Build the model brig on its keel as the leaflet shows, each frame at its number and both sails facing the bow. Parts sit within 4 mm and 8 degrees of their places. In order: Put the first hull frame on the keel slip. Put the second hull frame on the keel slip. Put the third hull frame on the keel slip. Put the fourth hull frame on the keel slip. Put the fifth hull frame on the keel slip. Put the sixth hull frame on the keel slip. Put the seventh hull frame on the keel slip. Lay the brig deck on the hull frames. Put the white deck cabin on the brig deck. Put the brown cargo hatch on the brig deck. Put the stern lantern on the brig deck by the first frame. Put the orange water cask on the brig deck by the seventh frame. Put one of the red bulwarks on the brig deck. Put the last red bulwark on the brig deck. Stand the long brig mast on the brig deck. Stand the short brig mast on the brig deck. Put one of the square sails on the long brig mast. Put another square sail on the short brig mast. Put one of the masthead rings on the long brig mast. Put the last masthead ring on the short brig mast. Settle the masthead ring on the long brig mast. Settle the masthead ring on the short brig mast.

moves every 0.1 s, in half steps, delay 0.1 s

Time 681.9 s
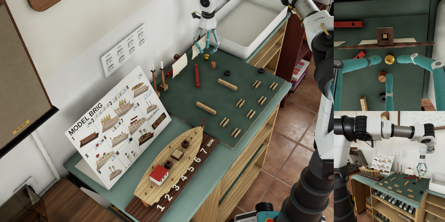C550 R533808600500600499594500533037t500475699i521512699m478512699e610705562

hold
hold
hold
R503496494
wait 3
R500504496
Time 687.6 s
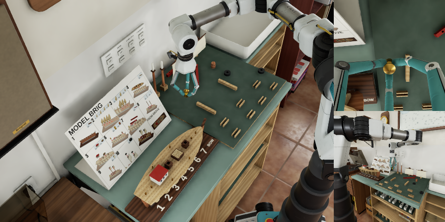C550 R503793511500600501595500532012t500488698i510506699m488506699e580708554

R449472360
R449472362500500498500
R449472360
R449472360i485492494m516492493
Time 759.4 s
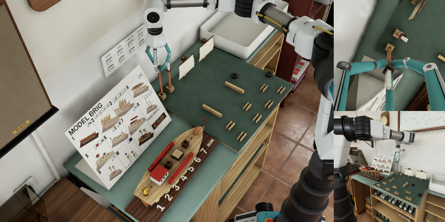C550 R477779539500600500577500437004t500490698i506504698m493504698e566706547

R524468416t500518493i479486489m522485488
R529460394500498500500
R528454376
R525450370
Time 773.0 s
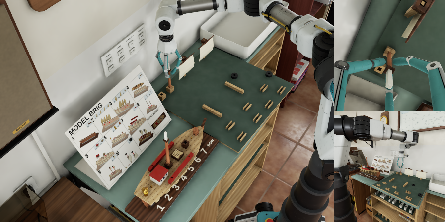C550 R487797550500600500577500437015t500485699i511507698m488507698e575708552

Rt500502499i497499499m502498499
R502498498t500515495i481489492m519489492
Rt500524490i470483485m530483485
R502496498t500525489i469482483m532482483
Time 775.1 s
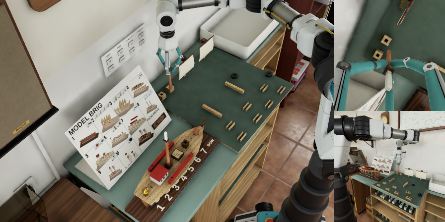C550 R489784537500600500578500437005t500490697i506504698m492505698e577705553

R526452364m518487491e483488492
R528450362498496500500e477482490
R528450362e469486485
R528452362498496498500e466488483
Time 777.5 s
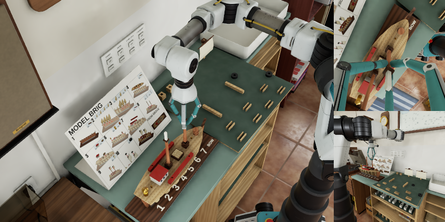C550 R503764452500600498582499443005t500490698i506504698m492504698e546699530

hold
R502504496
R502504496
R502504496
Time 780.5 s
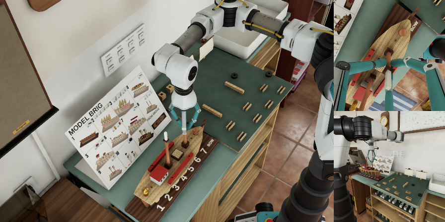C550 R503771452501600499583499445009t500488698i508504698m490505699e545702529

R502498498t500494500i506504500m495503500
Rt500493501i508505501m493504501
Ri507504501m494504501
Rt500497501i504503501
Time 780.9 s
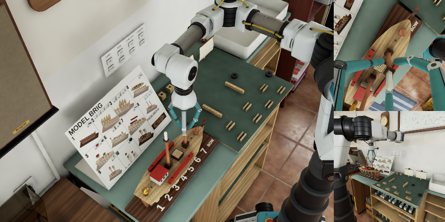C550 R503772452501600499583499445026t500480699i516509699m484509699e545702529

hold
Ri501501500m499501500
hold
Ri501500500
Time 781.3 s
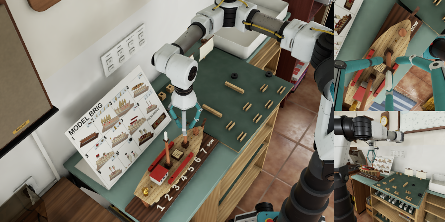C550 R503772452501600499583499445029t500479700i518511699m482510699e545702529

hold
hold
hold
hold
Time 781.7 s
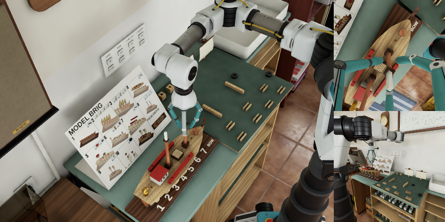C550 R503772452501600499583499445030t500479700i518511699m482511699e545702529

hold
R502472498
R502446498
R502416498
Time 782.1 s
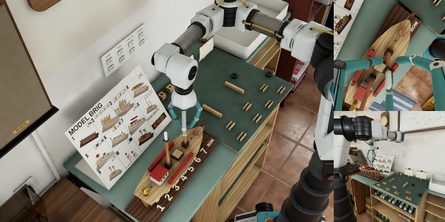C550 R503770452501600499583499445030t500479700i518511699m482511699e545702529

R502402496
R502408496
R502424498
R504446504
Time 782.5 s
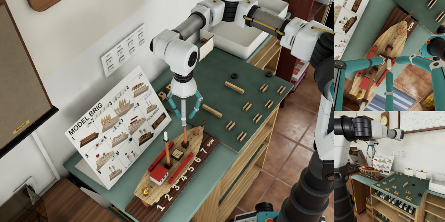C550 R503754452501600499583499445030t500479700i518511699m482511699e545695529

R503462514500498500500t500497500i502501500m498501500
R504470537502494500500
R504474563502490500500i502501500m498501500e540486540
R505482593502484500500
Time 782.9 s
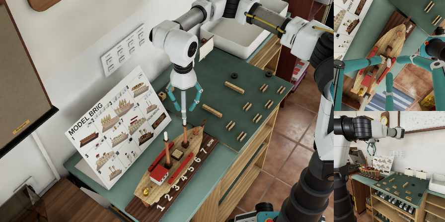C550 R503749457501600500585499447034t500476700i520512700m480512700e548693531

R507492615502480500500
R507508629502474500500
R509522636504472500500
R509534636504470500500
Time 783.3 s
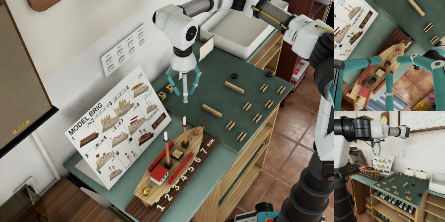C550 R503749474501600500590499456035t500476700i521512700m479512700e556693540

R507542631504468500500
R507548629504468500500
R508552627504466500500
R507554629504466502500e584514542
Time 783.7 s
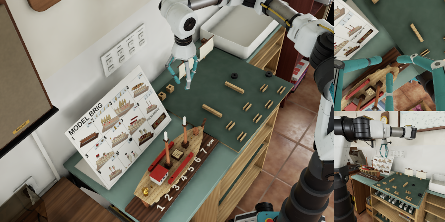C550 R504756496500600502596500473035t500476700i521512700m479512700e570697549

R507554629504464502500
R509554630504464502500
R510554628504464502500
R510554628504464502500
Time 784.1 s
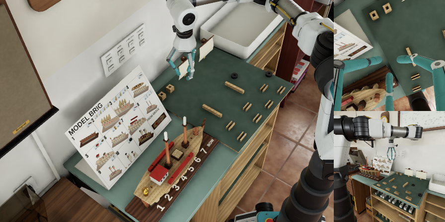C550 R505766521499600503600501495035t500476700i521512700m479512700e585700557

R510556628504466502500
R508554627504466502500
R507554629504468504500
R505554629504468504500
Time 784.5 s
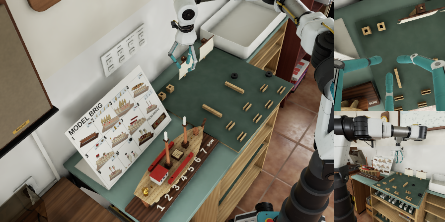C550 R505775539498600504599502512035t500476700i521512700m479512700e593701559

R505552629504470504500
R504550625504474502500
R503546617502478502500
R503538597502482502500
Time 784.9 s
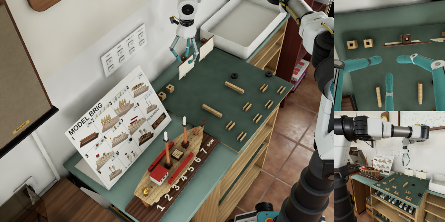C550 R506784561495600505596503528035t500476700i521512700m479512700e598703560

R505528575502486502500
R503516547
hold
hold
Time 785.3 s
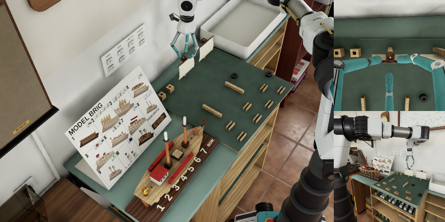C550 R506789573494600504594504535035t500476700i521512700m479512700e599704560

hold
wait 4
R500494496
hold
hold
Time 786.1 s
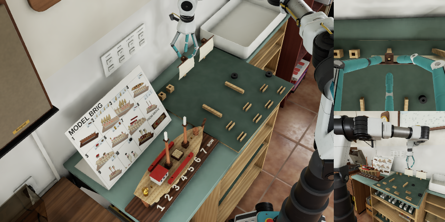C550 R506789573494600505594504535035t500476700i521512700m479512700e598704560

hold
R502506496
R504516496
R504530496
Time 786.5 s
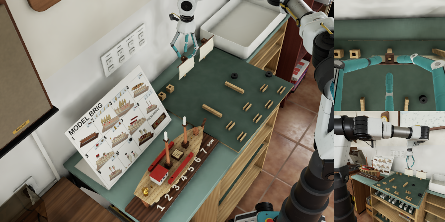C550 R505789573494600505594504535035t500476700i521512700m479512700e598704560

R502536498
R502534498
R502526498
R502514496500500500500
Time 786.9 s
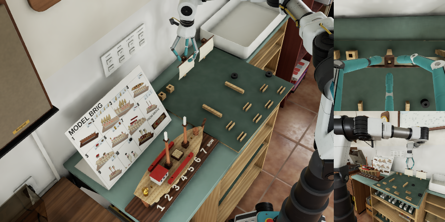C550 R506795573494600505594504535035t500476700i521512700m479512700e598705560

hold
hold
Rt500503500i497499500m502499500
Rt500505500i495498500m504497500
Rt500505500i496497500m504497500
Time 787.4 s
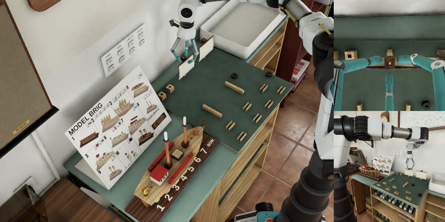C550 R506797573494600505594504535032t500478700i519511700m480511700e597706560

R502496498t500501500i500499500m501500500
Rt500507498i491495497m509495497
Rt500502500i498499500m502499500
Rt500506498i493496498m507496498
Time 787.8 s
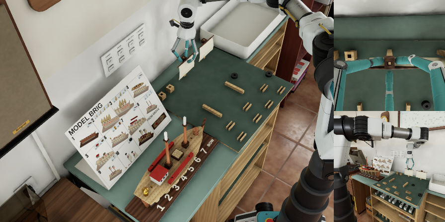C550 R506797573494600505594504535023t500482699i516509699m485509699e597706560

Rt500512496i486490494m512493495
Rt500514495i483489493m515491494
R502492498t500506498i491493496m506497498
R502484498t500505499i493493498m504498499
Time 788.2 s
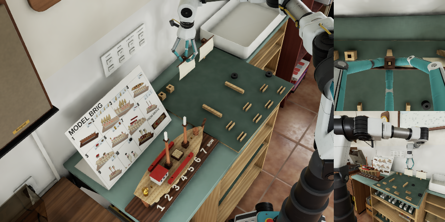C550 R506797573494600505594504535017t500485698i513509699m489506697e597706560

R502476498i494493498m503499499
R502468496t500505499
R502464496i495494497m502499499
R502464496t500504499i496494498m501499500
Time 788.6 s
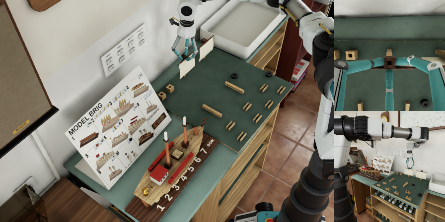C550 R506794573494600505594503535018t500484699i514509699m489507698e598705560

R502472496t500503499m501500500
hold
Ri496495498
Rt500504499
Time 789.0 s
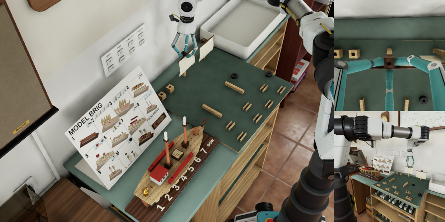C550 R506790573494600505594504535019t500483699i515508699m488507698e598704560

hold
Rt500505499i495494498m502498499
R499492486i494494498
R495482465t500505498m503498499e492490501
R488468435m502499499e488492497
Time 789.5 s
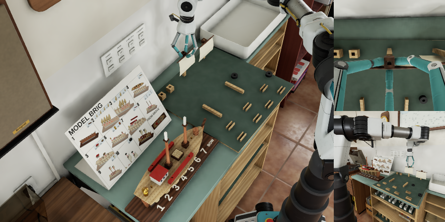C550 R506790573494600505594504535019t500483699i515508699m489507698e598704560

R483454408i495494498e482492496
R479446387m501499500e474494495
R478444377t500506499i493492497m504498499
R475442371500494500500t500507498i491492496m505497498
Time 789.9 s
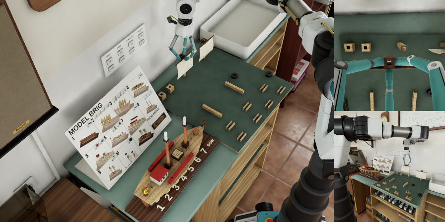C550 R503784561494600505594504535018t500483698i515508699m489507698e596703560

R475442369498484500500
R475442369498472498500i492493497m503498499
R477446371500462498500t500506498i493493497m502499499
R476450373500456500500
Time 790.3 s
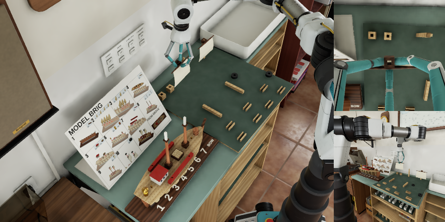C550 R498774537494600504590503544018t500484699i514508699m489506698e587701557

R476452377500454500500
R480456381500452500500t500507498m503498499e444486478
R481458388500452500500i491491496m504497499
R483460392498452500500t500508498
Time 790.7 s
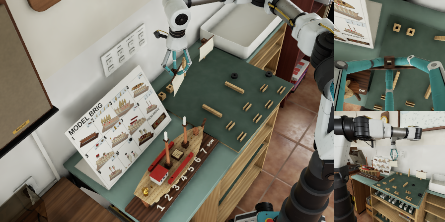C550 R494767518493600503575503566018t500484698i514508699m489506698e578699553

R484462396498452500500
R482460400498452500500t500507498
R482458402500452500500i492492496m503498499
R481458404500452500500m502499499
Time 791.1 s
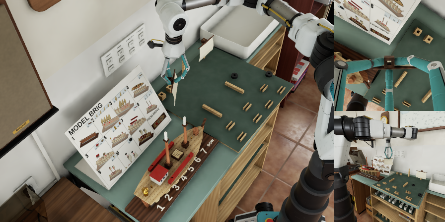C550 R491761503493600501558504582018t500483699i514508699m489506698e571698550

R479456405500450502500i493492497
R479456405500450502500
R481456404500452500500
R484458402500452500500
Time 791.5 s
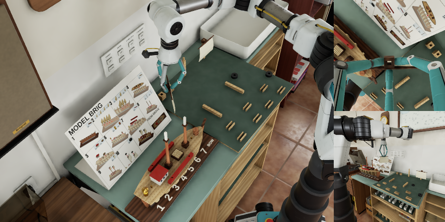C550 R488755488493600499533504594018t500484699i514508699m489506698e561696544

R486458398500452500500e446480453
R490460397500452502500e449478451
R497460391500452502500
R503464386500452500500
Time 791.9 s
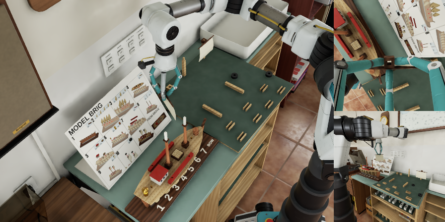C550 R485748471493600497506503600018t500484699i514508699m489506698e551693535

R510464378500452500500
R516468375500454500500
R524470376500456502500i492491497
R527474388500462500500
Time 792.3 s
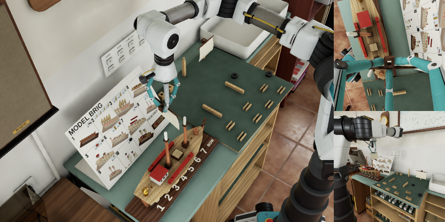C550 R486743452494600495479503598018t500484699i514508699m489506698e542690524

R525480408498472500500
R518486435498482500500
R511492465i492491496m501499500
hold
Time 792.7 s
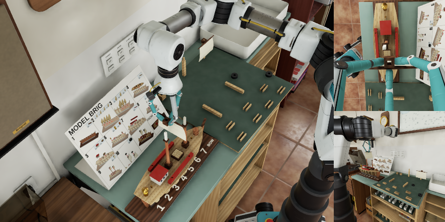C550 R489740435495600494461504592018t500483699i514508699m489506698e535688514

hold
hold
hold
hold
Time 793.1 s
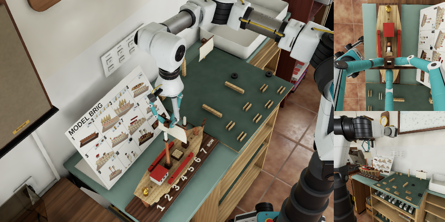C550 R490739435495600493461504592018t500483699i514508699m488507698e535688514

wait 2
R502500498502500500500
Ri492491496m503498499
Rt500508498
Ri491491496
hold
R502496496
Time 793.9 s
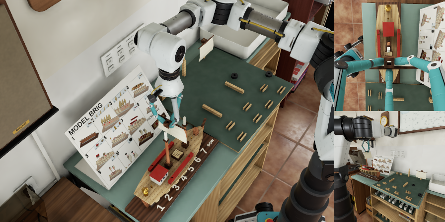C550 R490740435495600494461503592018t500483699i514508699m489506698e535688514

R497498488t500506498i493491496m502499499
R492500479500500498500
R488504475
R490506477t500509497i491491496m503498499
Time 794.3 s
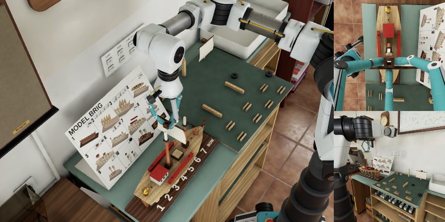C550 R489740433496600494461504592018t500483699i514507698m489506698e534688512

R495508485t500510497i490490496m505497499
R499508492t501510497i489489495m505496498
R502510496
R502512496t501508498i491491496m502499499
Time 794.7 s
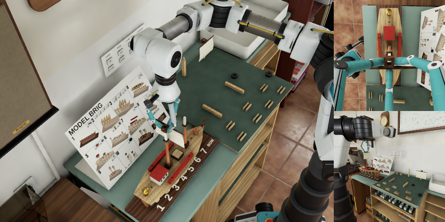C550 R488742431496600494461504592017t500484698i514508698m489506698e533689510

R502512498m501499500
R502510498
R502512498
R502514498
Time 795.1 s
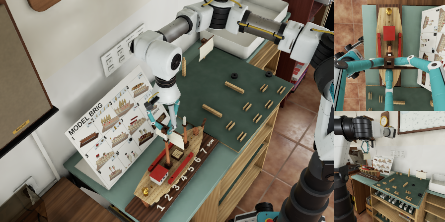C550 R488744431496600494461504592018t500484699i514508698m488506698e533690511

R502522496t501507498i492491497m501499499
R502526496i493492497
R502532496
R502534498
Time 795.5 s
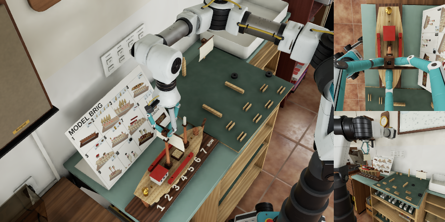C550 R488747431496600494461504592018t500483699i514508698m488506698e533691511

R502532498
R502526498i492491497m502499500
R502518498
R502512498
